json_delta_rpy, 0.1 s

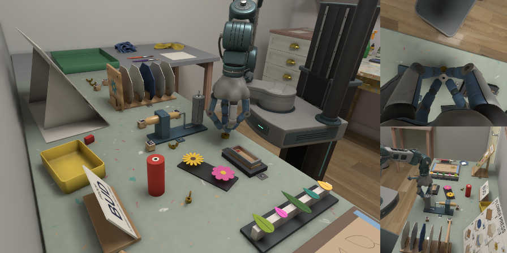R 371 196 48, 0 0 -100, 22 98 -1, 22, tips 0 -21 156, 19 0 156, 0 20 156, -20 0 156. Camera 688 820 411, -27 -84 -48, -96 28 4

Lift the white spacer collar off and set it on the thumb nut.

{"arm": {"position": {"x": -0.3, "y": 0.2, "z": -4.9}, "rotation": {"roll": 0.2, "pitch": 0.0, "yaw": 0.0}, "grip": 0.13}}
